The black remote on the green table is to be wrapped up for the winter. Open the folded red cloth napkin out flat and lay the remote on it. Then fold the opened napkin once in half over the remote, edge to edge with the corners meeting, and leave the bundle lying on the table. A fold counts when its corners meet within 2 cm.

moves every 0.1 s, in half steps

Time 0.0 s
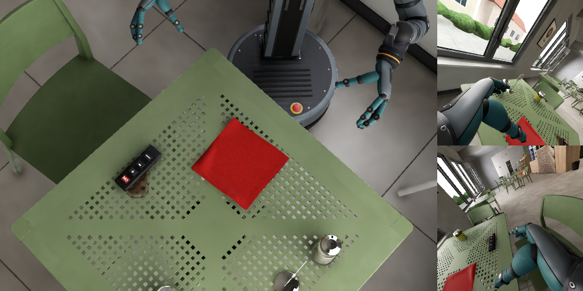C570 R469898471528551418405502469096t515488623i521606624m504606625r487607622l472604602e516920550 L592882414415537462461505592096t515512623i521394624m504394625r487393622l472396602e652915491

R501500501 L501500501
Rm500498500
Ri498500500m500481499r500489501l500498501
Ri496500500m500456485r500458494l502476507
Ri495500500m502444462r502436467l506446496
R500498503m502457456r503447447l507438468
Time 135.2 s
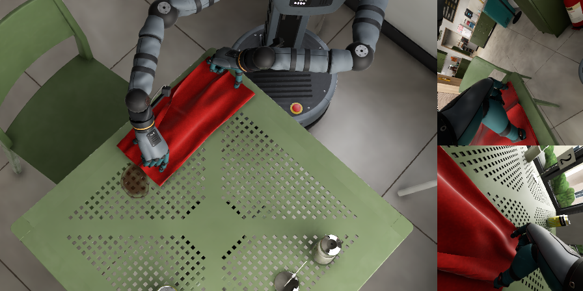C570 R462944398469594490568515428068t515487623i515596626m507544574r491540566l478539560e472889482 L514946465479596480572501431068t516508623i516394624m507456574r491459566l479461560e605898456

hold
hold
hold
hold
Ri501499500
hold
Ri501500500
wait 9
Ri501500500
hold
R501500504500500500500
R500488506497500497500
R503474511491500492500
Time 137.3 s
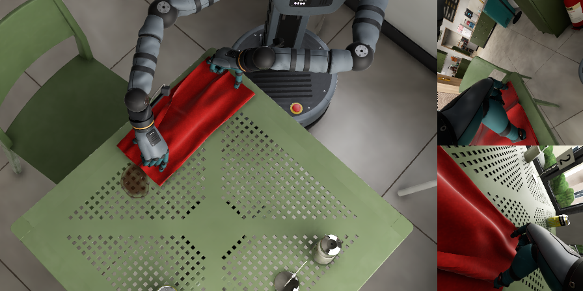C570 R461943399470595489568514428069t515487623i516597626m507544574r491540566l478539560e472889483 L514946465479596480572501431068t516508623i516394624m507456574r491459566l479461560e605898456

R513458527487500485500i500505499
R527452544484500482500i499508498
R542456560483500480500i499508498
R553466572483500478500
R560478576483500478500
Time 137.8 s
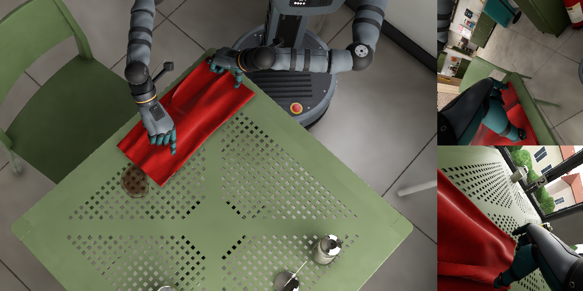C570 R470933411486596474569491428073t515487623i515606624m507544574r491540566l478539560e464891504 L514946465479596480572501430068t516508623i516394624m507456574r491459566l479461560e605898456

R563486576483500478500
R560494570484500479500
R551500562486500480500e504526574
R537504548487500482500e506528557
R524502532489500483500
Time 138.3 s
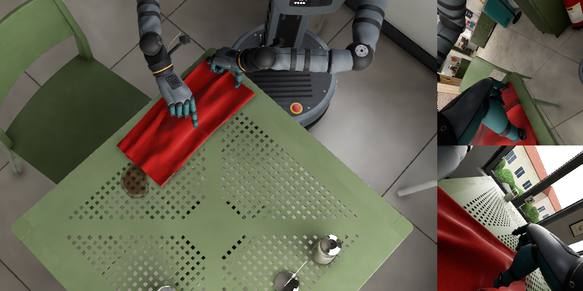C570 R485931427503591460565467431073t515487623i515606624m507544574r491540566l478539560e463898527 L514946465479596480572501431068t517508623i516394624m507456574r491459566l479461560e605898456

R513502515494498489500
hold
R501498501500500500500
hold
hold
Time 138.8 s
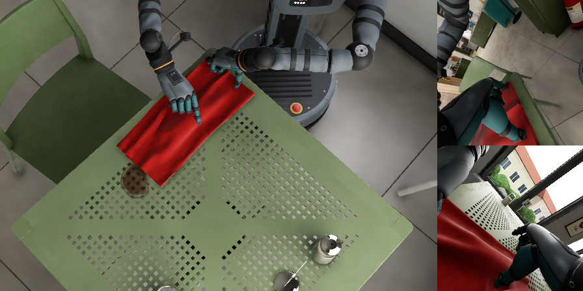C570 R487932429507590457563463432073t515487623i515606624m507544574r491540566l478539560e464899530 L514946465479596480572501431068t516508622i516394624m507456574r491459566l479461560e605898456

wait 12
Lt501500500
hold
Lt501500500
Lt500499500
Lt500499500
Lt500499500
Lt501500500
hold
hold
hold
hold
hold
hold
hold
hold
Lt500500501
hold
hold
Lt501500500
hold
hold
hold
hold
hold
R510514510
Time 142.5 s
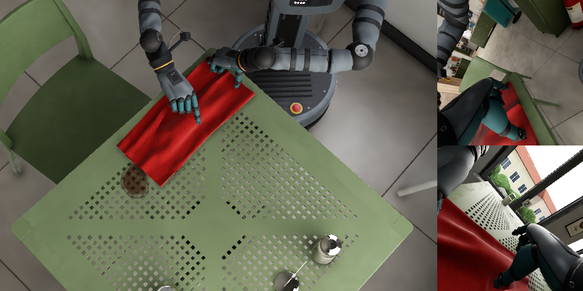C570 R487932429507590457563463432073t515487623i515606624m507544574r491540566l478539560e464899529 L514946465479596479572501431069t516508623i516394624m507456574r491459566l479461560e605898456

R517528517
R511530520
R499526518
R485518516
R470508510
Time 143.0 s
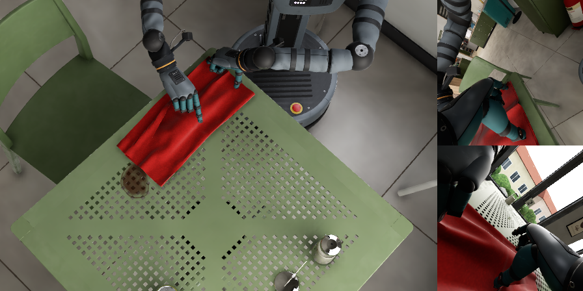C570 R487939433507590457563463432073t515487623i515606624m507544574r491540566l478539560e465900534 L514946465479596480572501431069t516508623i516394624m507456574r491459566l479461560e605898456

R465502496499500501500
R463500481497502503500
R464498468497504503500
R464498459496504504500
R464498456496502504500
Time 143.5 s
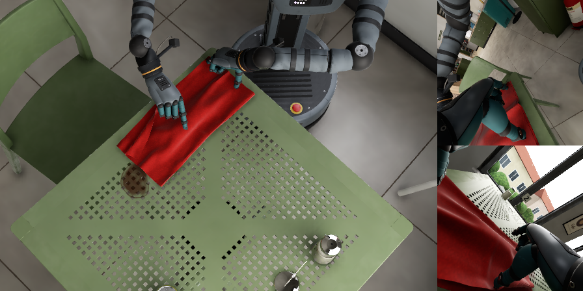C570 R476939426504589455563462432073t515487623i515606624m507544574r491540566l478539560e464900528 L514946465479596480572501431069t516508623i516394624m507456574r491459566l479461560e605898456

R466498458496504504500
R467496456496504504500
R466496455494504503500
R464498456494504503500
R466498458494504506500
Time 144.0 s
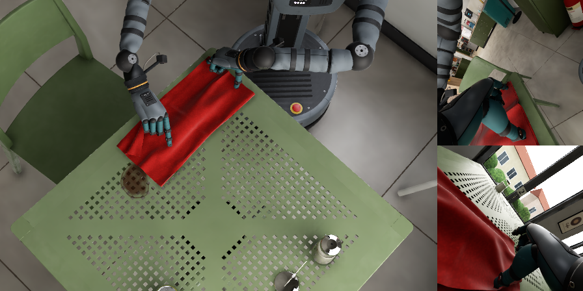C570 R466939414501588452562461431073t515487623i515606624m507544574r491540566l478539560e462896515 L514946465479596479572501431069t516508623i516394624m507456574r491459566l479461560e605897456

R466496458494504506500
R464496459496504504500
R467496462496502504500e509492445 Le497504503
R470498465494502503500e511506449
R469498472496504501500e512514456 Le497504503
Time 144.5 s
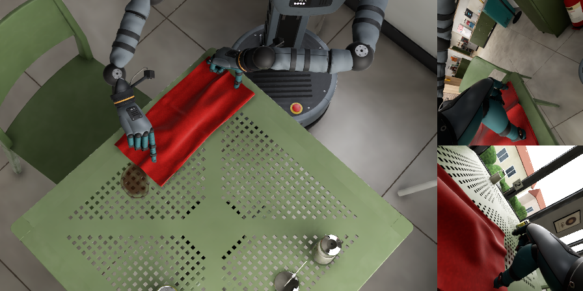C570 R455939402496585448561461431073t515487623i515606624m507544574r491540566l478539560e464892501 L514946465479596479572501431069t516508623i516394624m507456574r491459566l479461560e605898456

R466496478497504503500e512516459 Lt502500500e497504503
R465492488497502503500e515514462
R465486496e515510464
R469472506e511504477
R476458513e506496489
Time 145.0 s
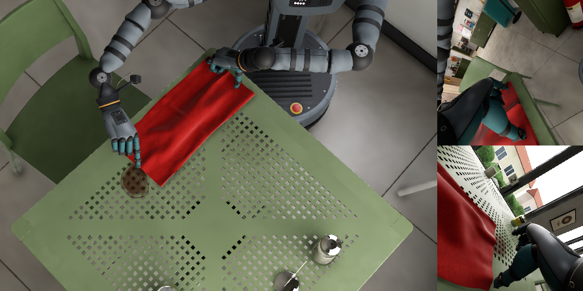C570 R445936399495584446561460431073t515487623i515606624m507544574r491540566l478539560e467895493 L514946465479596479572501431069t517509623i516394624m507456574r491459566l479461560e605897456

R482446519e500492500
R489442523e494492511 Le497506503
R496458518 Lt501499500
Lt501500500
hold
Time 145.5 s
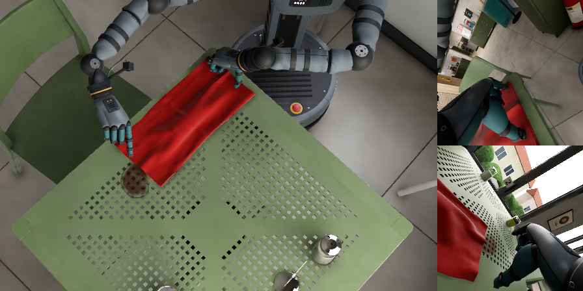C570 R442925402494584447561460431073t515487623i515606624m507544574r491540566l478539560e466893496 L514946465479596479572501431069t517508623i516394624m507456574r491459566l479461560e605898456

R504498501 Lt501498501
Lt501499500
hold
hold
Lt501500500
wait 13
Lt500499500
hold
hold
hold
Lt501500500
hold
hold
hold
hold
hold
hold
hold
hold
Lt501500500
Lt501500500
Lt501500500
Lt501500500
Lt501500500
Lt501500500
Lt500500501
Lt500500501
Lt500499500
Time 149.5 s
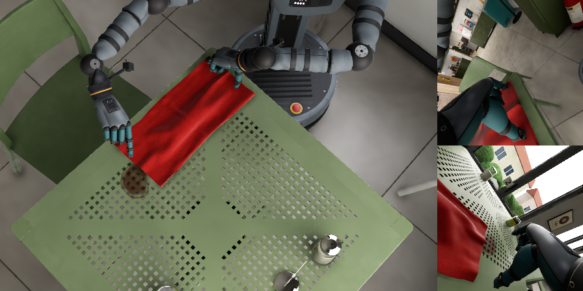C570 R442925402494584446561460431073t515487623i515606624m507544574r491540566l478539560e466893495 L514946465479596480572501431069t516509623i516394624m507456574r491459566l479461560e605898456

hold
hold
Lt501500500
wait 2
R504488504499502501500 L503494503
R504476507499504504500 L503486503
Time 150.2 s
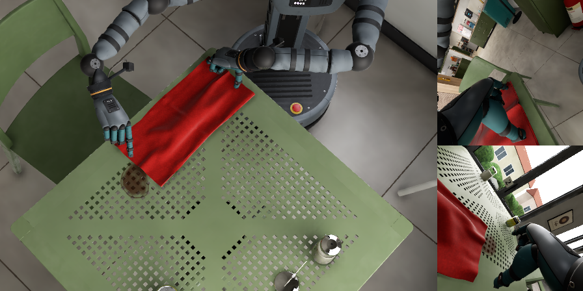C570 R442925402494584446561460431073t515487623i515606624m507544574r491540566l478539560e466893496 L514946465479596480572501431068t517508623i516394624m507456574r491459566l479461560e605898456

R503468511499506504500 L506466503497498503500t500502500
R504464516499506504500 L510446501494496506500t499503500
R503460520497508506500 L520430500492494509500t498504500
R503458525497508506500 L533422498490492510500e542444494
R503456531497506506500 L545422497490492510500e555428498
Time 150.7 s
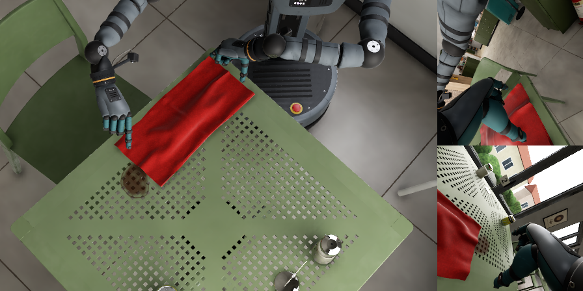C570 R442916405487583446558462428073t515487623i515606624m507544574r491540566l478539560e463891505 L517933464475593474574501433072t516512623i516394624m507456574r491459566l479461560e612888455

R503458537497506506500 L557428497490492510500e565438502
R503462540497508506500 L564434495492492511500e571462505
R502462541497508506500 L569438492492494511500e578474509
R500466540497506506500 L573444491490494510500e578488512
R502470538497506506500 L575448492490492510500e578500515
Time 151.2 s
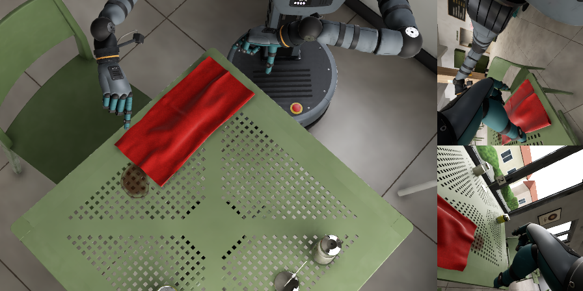C570 R442905416478580445555463425073t515487623i515606624m507544574r491540566l478539560e462892517 L535912461467587463579504439073t515512623i516394624m507456574r491459566l479461560e634877457

R502474535497506506500 L573454491493492510500e577504519
R502480530499506504500 L571460491493494510500e575506523
R502484524499506504500 L559470494492494509500e564506523
R503486523499506504500 L547480495492494509500e548506522
R502488516497504503500 L527488498e528502514
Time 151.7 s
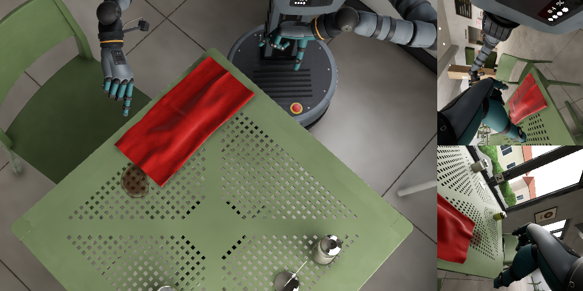C570 R441899424471578445552465422073t515487623i515606624m507544574r491540566l478539560e463893525 L552902459461580454582508444073t515512623i516394624m507456574r491459566l479461560e653878463

R500494508 L511494500
L501498501500500500500
R501500501
hold
hold
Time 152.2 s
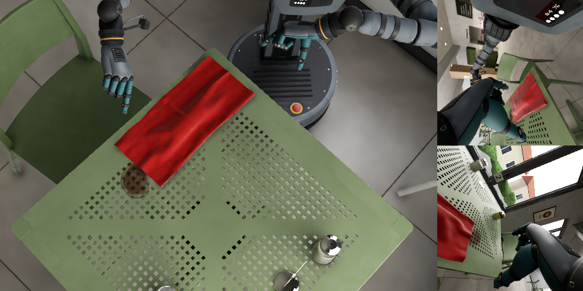C570 R441899425470578445552464422073t515487623i515606624m507544574r491540566l478539560e463893525 L553901458461579454582508444073t515512623i516394624m507456574r491459566l479461560e654878464

hold
hold
hold
hold
hold
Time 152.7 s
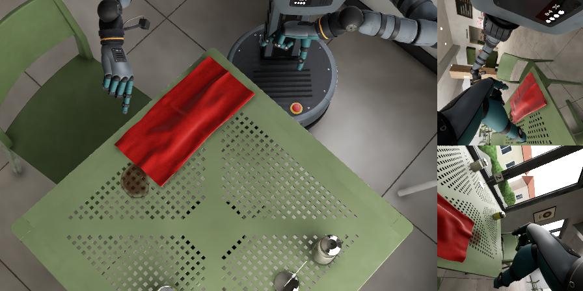C570 R441899425470578445552464422073t515487623i515606624m507544574r491540566l478539560e463893525 L553901458461580454582508444073t515512623i516394624m507456574r491459566l479461560e654878463

done
